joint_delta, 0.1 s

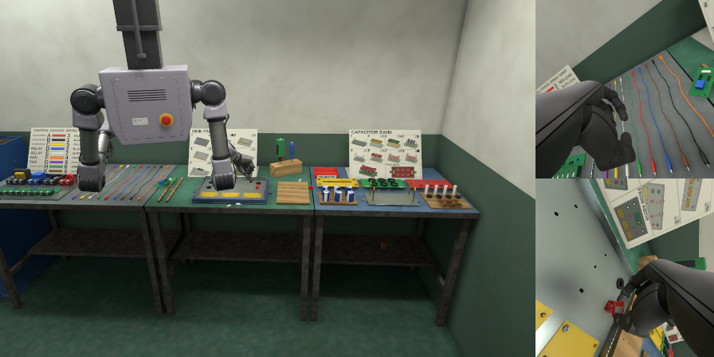R joints -12 3 104 -35 -74 13, 345 -405 867, -31 -48 -82, 93 -35 -15, 7, tips 14 31 124, 22 61 125, 5 45 63, -12 43 55, -28 40 51. L joints 3 12 124 10 -90 7, 460 310 1007, 0 0 -100, -100 0 0, 9, tips 15 -30 108, 22 -63 110, 5 -44 74, -11 -40 66, -27 -38 59. Torso joints 552. Base. Camera -1312 -172 1599, 90 -18 -40, -20 -98 -1

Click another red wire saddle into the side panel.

R481438454337587586493t504519494i498482493m500500501r500500500l500500500 L499500501501500501499t500500500i500501500m500500500r500500500l500501500
